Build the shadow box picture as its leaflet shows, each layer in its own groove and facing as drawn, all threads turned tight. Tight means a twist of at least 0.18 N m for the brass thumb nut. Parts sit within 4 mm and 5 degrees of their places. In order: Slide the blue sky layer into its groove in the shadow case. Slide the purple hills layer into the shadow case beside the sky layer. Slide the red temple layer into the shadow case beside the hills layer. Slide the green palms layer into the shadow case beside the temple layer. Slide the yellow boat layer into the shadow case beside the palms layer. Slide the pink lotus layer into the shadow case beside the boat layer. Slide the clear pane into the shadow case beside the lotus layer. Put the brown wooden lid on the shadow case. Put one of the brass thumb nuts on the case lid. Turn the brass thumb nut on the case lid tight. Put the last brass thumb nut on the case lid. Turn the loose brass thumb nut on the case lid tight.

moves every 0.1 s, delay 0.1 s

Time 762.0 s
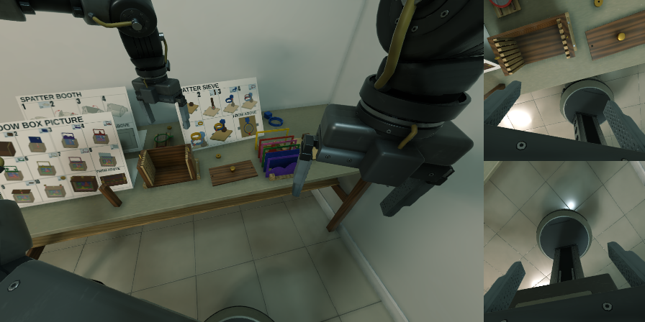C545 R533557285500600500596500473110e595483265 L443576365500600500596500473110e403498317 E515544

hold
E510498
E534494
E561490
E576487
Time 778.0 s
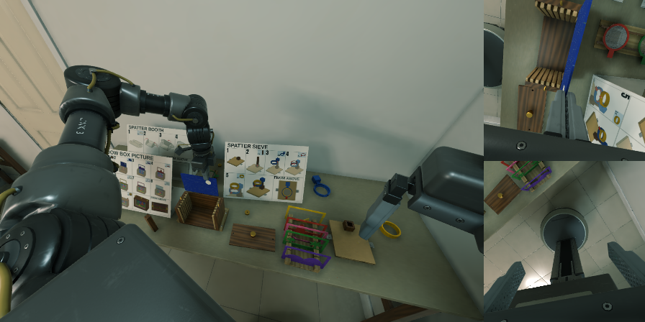C541 R550558269500600500581500442110e602484229 L462635377500600500522500598001e411540355 E536540

hold
hold
L500506500
L500513500
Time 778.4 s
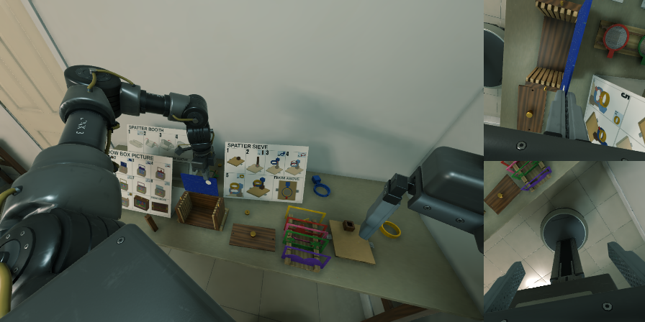C541 R550558269500600500581500442110e602484229 L462635377500600500521500598001e412540355 E536540

L500515500e498514502
L500515500500500499500e496516501
L500516500e498513501
L500518500e501511502
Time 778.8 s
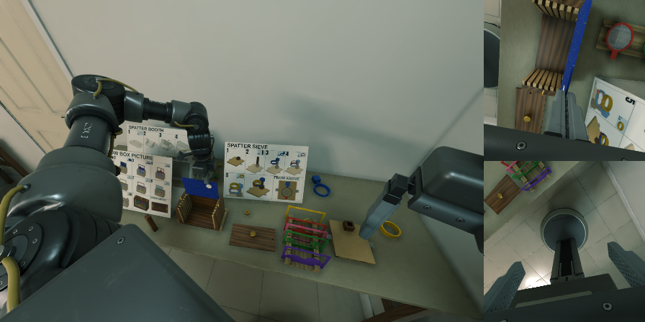C541 R550558269500600500581500442110e602484229 L462642377500600500521500598001e411545356 E536540

L500526500e502519503
L501534500e505524504
L500541500
L500540500
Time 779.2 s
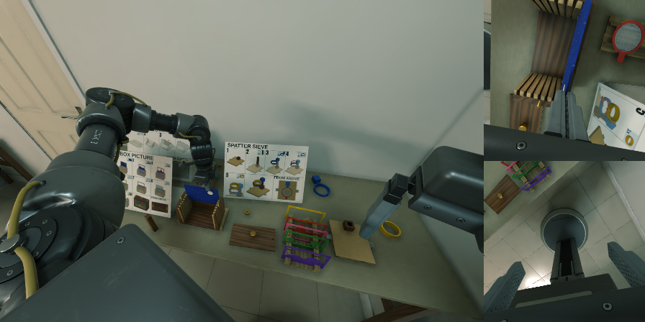C541 R550559269500600500581500442110e602484229 L462655377500600500521500598001e413553357 E536540

L500532500501500500500
L500521499
L500511499
hold
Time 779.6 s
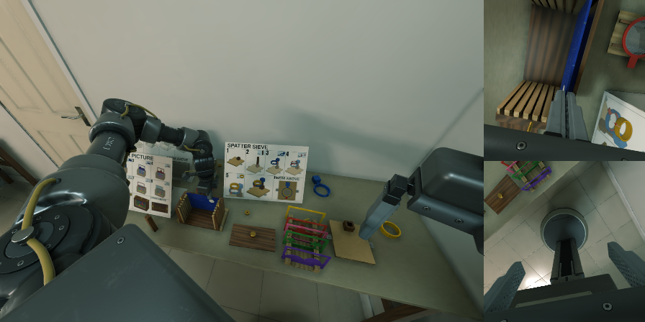C541 R550559269500600500581500442110e602484229 L462667377500600500521500598001e416561358 E536540

hold
hold
L500501500499500500515
hold
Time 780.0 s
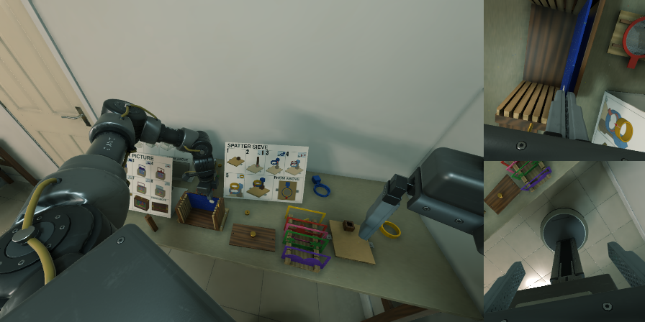C541 R550559269500600500581500442110e602484230 L462667377500600500521500598001e416561358 E536540

L500501500500500500500
hold
hold
hold
L501499500
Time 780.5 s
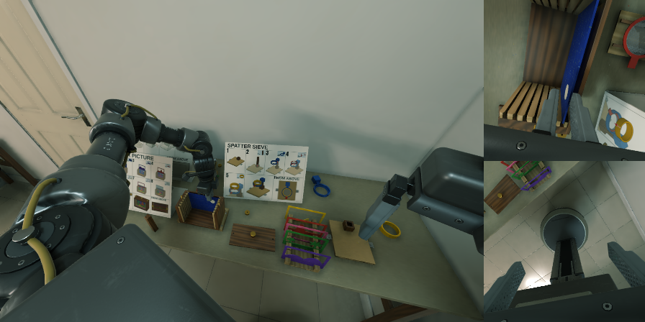C541 R550559269500600500581500442110e602484230 L462667377500600500521500598016e416561359 E536540

L503487498500497500500
L509474495500492500500
L523473488500477500500
L538481480500462500500
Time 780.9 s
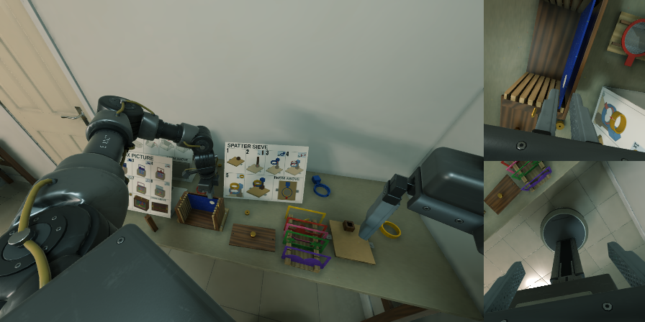C541 R550559269500600500581500442110e602484229 L465660375500600500511499599016e416559358 E536540

L548490479500455500500e536498511
Re500501500 L551498481499452500504e545502511
L553501480499451500500
L553502477500451500500
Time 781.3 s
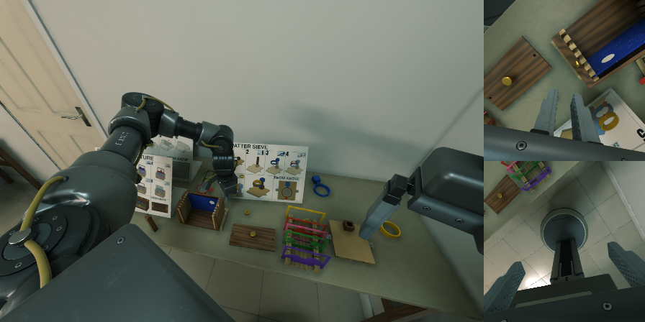C541 R550559269500600500581500442110e602484230 L485657367500600500447500585020e429558362 E536540

L551501474500451500500
L550502470500451500500
L549502467500451500500e551509498
Re500500499 L547502465500452500500e552504495
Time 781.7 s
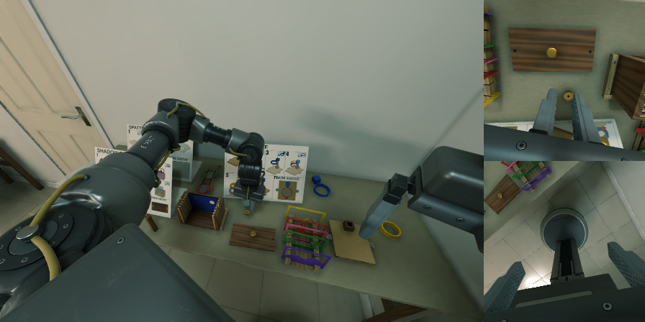C541 R550558269500600500581500442110e602484230 L507657355500600500404500528020e451562364 E536540

L545502462500451500500e553502491
L541502461500451500500e548504489
L538503461500451500500e549501486
L537502461500452499500e546502484
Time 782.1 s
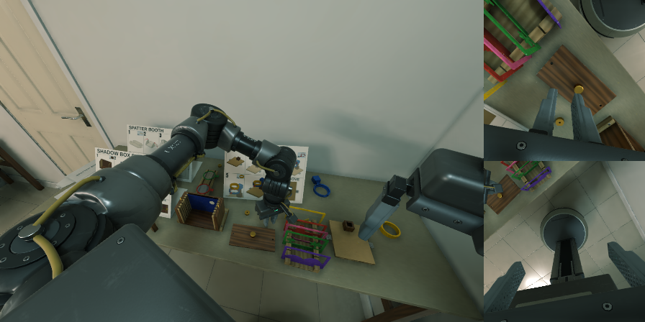C541 R550559269500600500581500442110e602484230 L526659338500600500410500457020e473564360 E536540

L539501465500452499500e548499480
L540503469500454500500e545503478
L534502476500463500500e533508481
L524501483500474500500e524503485
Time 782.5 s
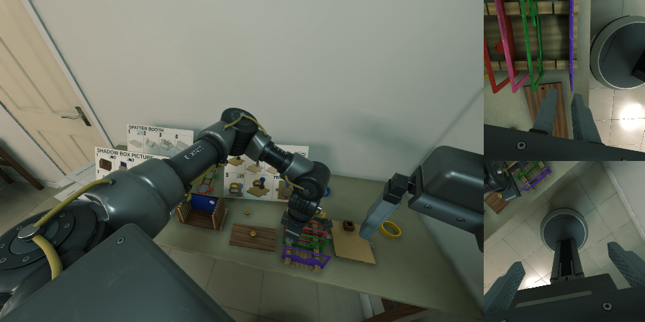C541 R550558269500600500581500442110e602484229 L541659325500600500452500413020e494565352 E536540

L512500492500486500500e513497492
hold
hold
hold
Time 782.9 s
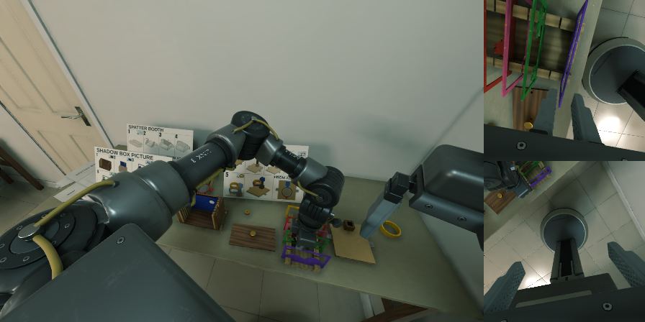C541 R550558269500600500581500442110e601484229 L548659321500600500475500403020e500565348 E536540

L500512500
L500523500
L500524500
L500518500500500499480
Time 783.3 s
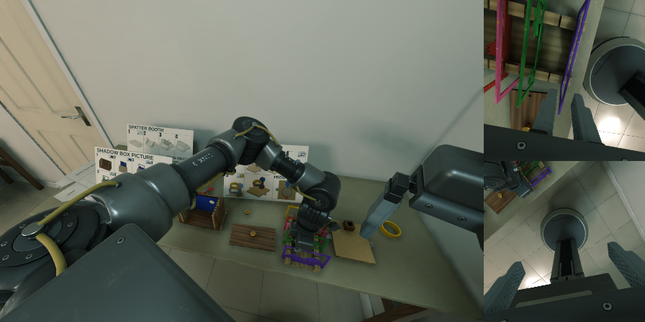C541 R550558269500600500581500442110e601484229 L548665321499600500474500403020e500568347 E536540

L500510500
hold
L500500500
hold
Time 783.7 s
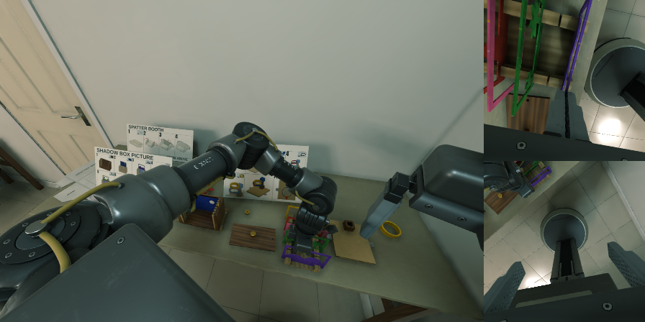C541 R550558269500600500581500442110e602484229 L548669321500600500475500403001e501572346 E536540

hold
L500498500
L500490500
L500480500
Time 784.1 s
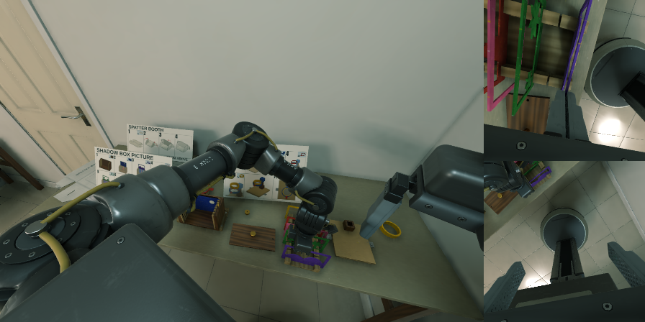C541 R550558269500600500581500442110e601484229 L548668321500600500475500403001e500572347 E536540

L500467500
L500457500e501460503
L500449500e500448502
L500446500e500443498
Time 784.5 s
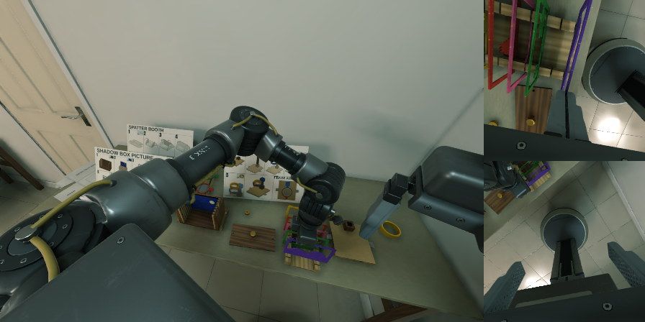C541 R550559269500600500581500442110e602484229 L548653321501600500475501403001e500562348 E536540

L499455499e498455497
L500467500e496468498
L499484500e498488499
Le499496500
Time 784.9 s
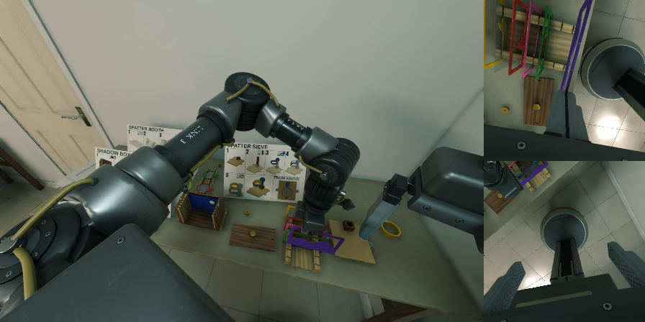C541 R550559269500600500581500442110e602484230 L548637321501600501475501403001e499543348 E536540

hold
hold
L492497505500510500500
L481494512500521500500
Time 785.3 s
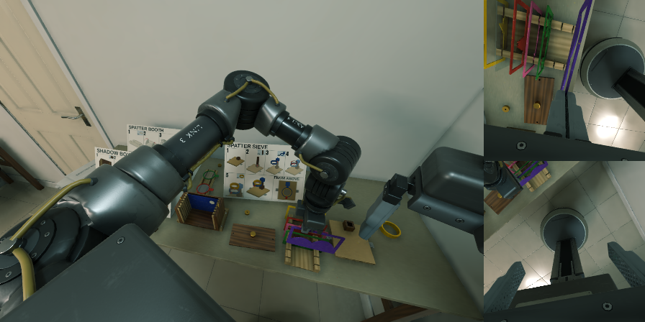C541 R550559269500600500581500442110e602484229 L547636321500600500473500404001e499542347 E536540

L469493521500532500500
L462495528500541500500
L460497534500546500500
L463497537500547500500e458488513
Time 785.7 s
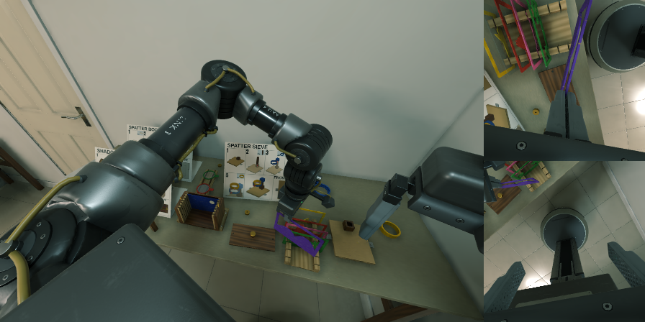C541 R550559269500600500581500442110e602484229 L534633331500600500428500430001e486538353 E536540

L464497538500547501500e458488511
L463497538500548501500e457491509
L459498537500548500500e453493508
L456498535500548500500e454492505
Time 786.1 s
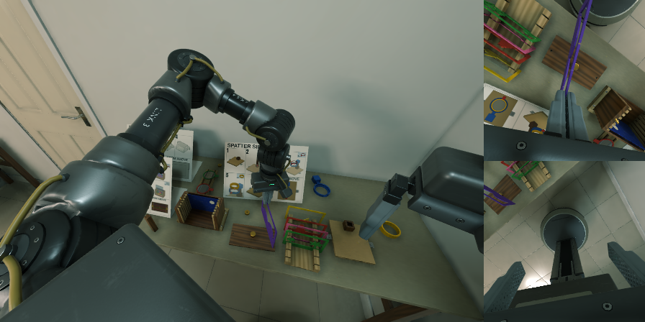C541 R550558269500600500581500442110e601484230 L517632348500600500400500494001e467533359 E536540

L454497533500547500500e452498504
L452497531500547500500e448506503
L450497528500548500500e447506500
L449498525501548500500e446509497
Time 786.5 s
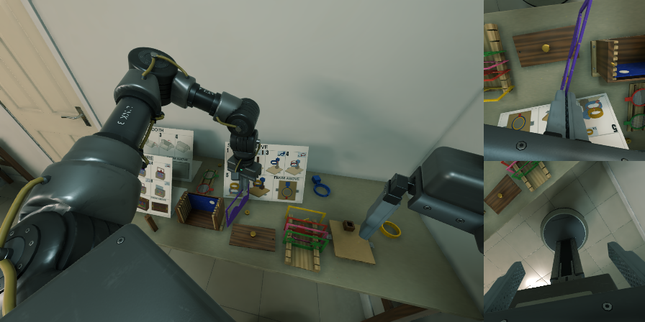C541 R550558269500600500581500442110e602484229 L497631362500600499420501560001e446533360 E536540

L449499521501547500500
L448500518500548500500
L449502514500547501500
L453505512500545501500
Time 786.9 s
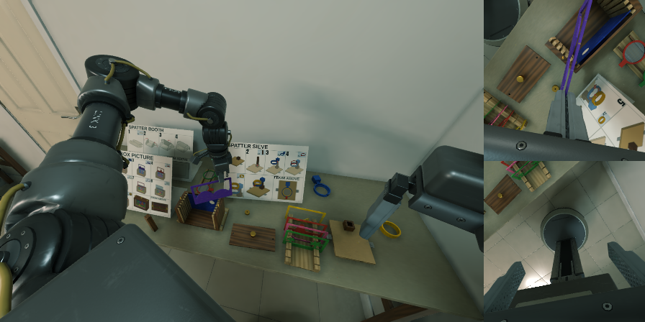C541 R550558269500600500581500442110e602484229 L475631371500600500478500598001e423536358 E536540

L466509509500534500500e470515492
L480512506500521500500
L491509502
L499503500500503500500
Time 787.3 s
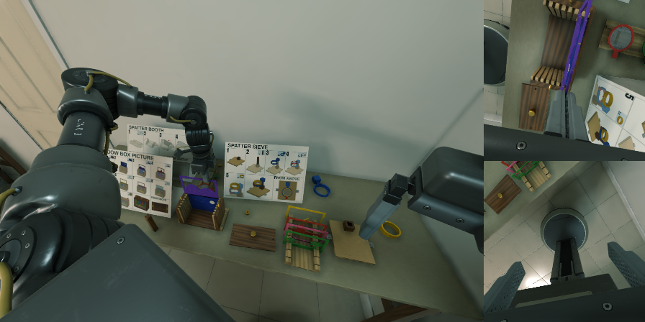C541 R550558269500600500581500442110e602484229 L462635374500600500521500598001e410541354 E536540

hold
hold
L500499500
hold
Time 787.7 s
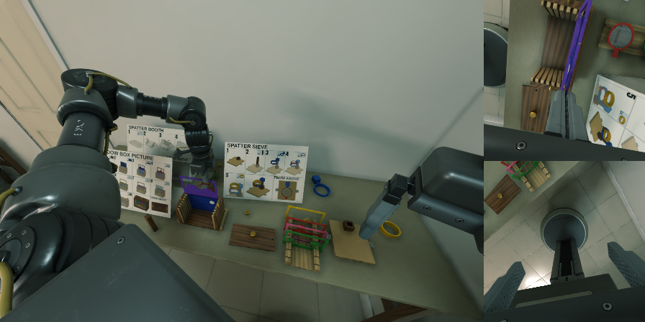C541 R550559269500600500581500442110e602484230 L462635374500600500522500598001e409542354 E536540

L500503500
L500509500
L499513499
L499514499e501513502
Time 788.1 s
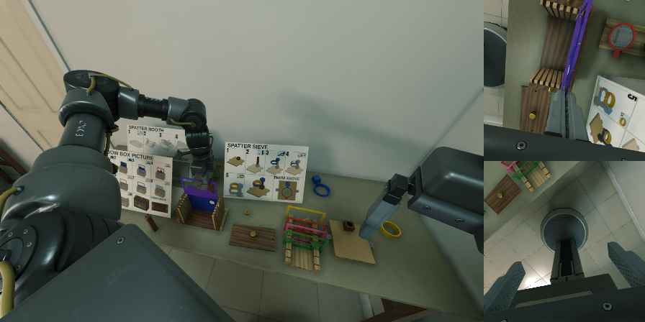C541 R550559269500600500581500442110e602484229 L461638374500600499522500598001e410542355 E536540

L500515500e500514502
L500517500501500500500
L500522500
L500531500e505521504
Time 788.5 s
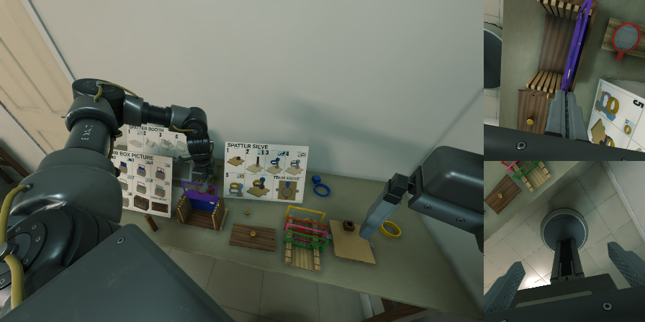C541 R550558269500600500581500442110e602484229 L461645374500600500522500598001e410547355 E536540

L500538500e507525504
L500541500e508524504
L500536500
L500525500
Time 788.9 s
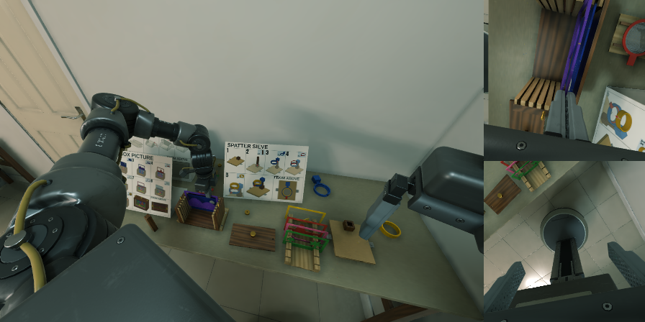C541 R550558269500600500581500442110e602484229 L461661374500600500522500598001e413556357 E536540

L500515499
L500506499
hold
hold
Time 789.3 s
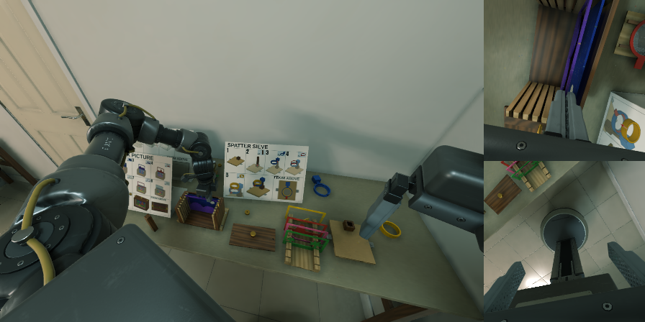C541 R550558269500600500581500442110e602484229 L461667374500600500522500598001e415561358 E536540

L500500500500500500515
hold
hold
hold
L501497500500499500500
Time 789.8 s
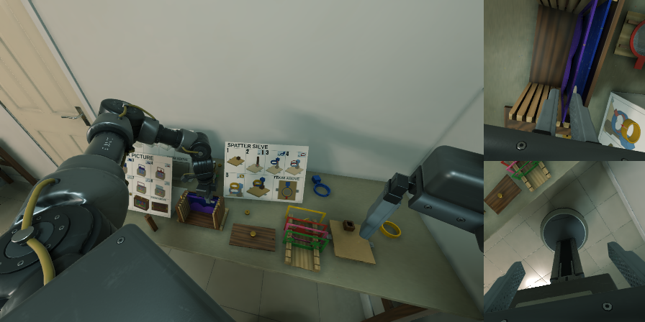C541 R550558269500600500581500442110e602484229 L461667374500600500522500598016e415561358 E536540

L504485500500497500500
L509473499500492500500
L524474493500477500500
L541482489500462500500
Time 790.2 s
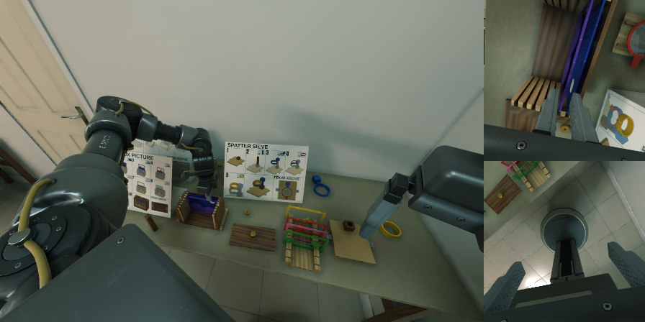C541 R550558269500600500581500442110e602484229 L463661373500600500516500599016e415558358 E536540

Re500499500 L550491488500454500500e542499512
L552497488500452501504
L551501488500452500500
L551502487500451500500
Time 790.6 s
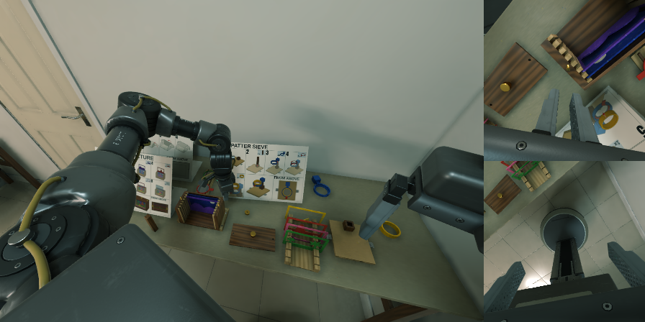C541 R550559269500600500581500442110e601484229 L483656369500600500455500589016e430558362 E536540

L550502487500451500500
L550502487500452500500
L551502487500451500500e549509498
L552502487500451500500e548508495
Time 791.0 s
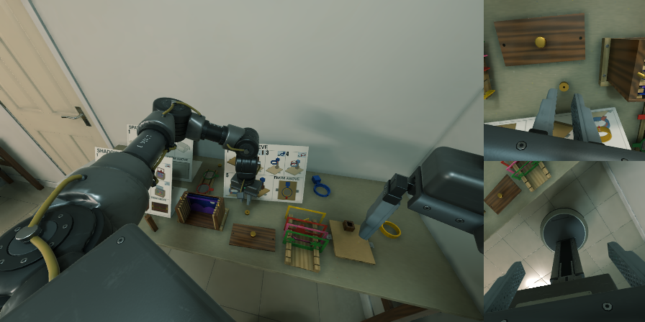C541 R550558269500600500581500442110e602484229 L505657363500600500407500537020e450563364 E536540

L551502488501452500500e547505492
L550502487501452500500e549503489
L551502487500451499500e549503487
L550502488500451499500e549501484
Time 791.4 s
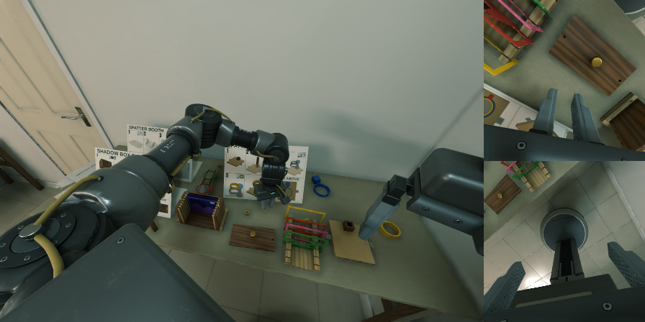C541 R550559269500600500581500442110e602484230 L527659358499600500406499466020e472566360 E536540

L549502488500452500500e549497480
L549501488501454500500e548501477
L539502490501463500500e538507480
L527501493500474500500e526502484
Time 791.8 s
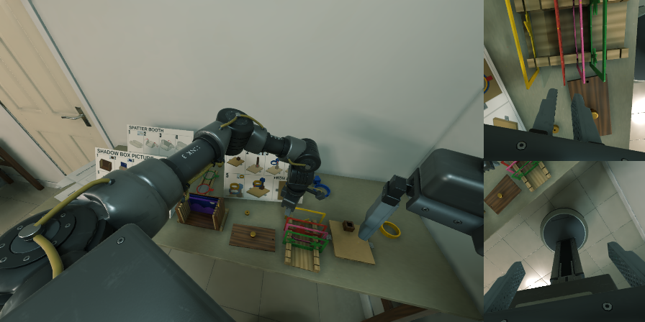C541 R550559269500600500581500442110e602484230 L548660353500600500451500413020e493566352 E536540

L513500497500486500500e513498491
Le505498497
hold
hold
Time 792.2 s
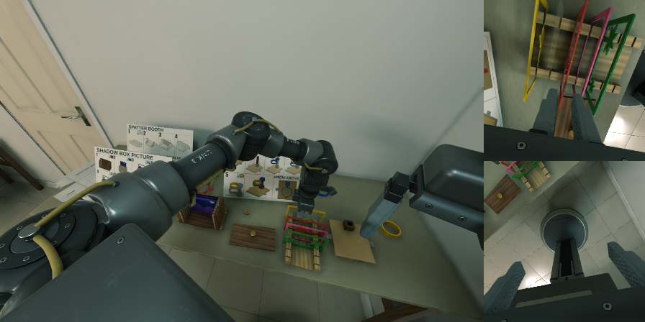C541 R550558269500600500581500442110e601484229 L556659351499600500475500403020e501565347 E536540

L500512500
L500523499
L500524499
L500518501500500499480
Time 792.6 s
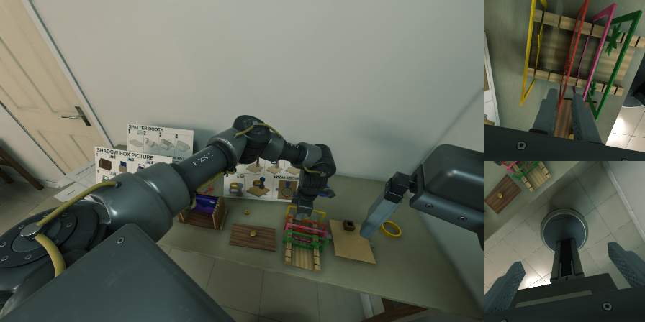C541 R550558269500600500581500442110e601484229 L556664351499600500474500403020e501568347 E536540

L499510501
hold
hold
hold
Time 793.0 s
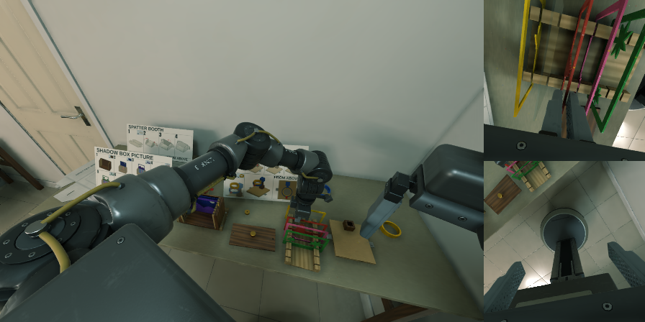C541 R550558269500600500581500442110e601484229 L556669351500600500474500403002e501572346 E536540

hold
L500498500
L500490500
L500480500
